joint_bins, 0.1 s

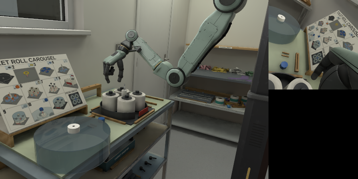R joints -1 22 105 34 -106 -48, 601 126 1075, 1 -1 -100, 42 91 -1, 31, tips 19 18 149, 20 84 150, 8 53 90, -13 48 80. Torso joints 773. Base. Camera -119 988 1342, 53 -80 -27, -82 -56 5

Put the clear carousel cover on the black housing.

128 126 123 127 134 126 47 128 131 128 128 128 128 128 128 128 128 128 128 128 128 128 128
